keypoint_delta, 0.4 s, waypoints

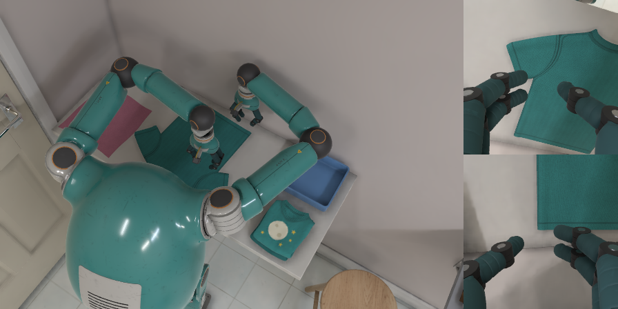R 56 1351 950, 0 100 0, -83 0 56, 32, tips 0 -27 146, 12 22 147, -12 22 147. L -76 1318 762, 0 100 -1, -94 1 35, 31, tips 0 27 146, 12 -22 147, -12 -22 147. Base. Camera 2280, 0 86 51, 100 -1 0

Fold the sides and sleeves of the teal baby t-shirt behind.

R502524506490500507511500495t500504500i500500500m500500500 L533529499512500492489500508t500496499i500500500m500500500
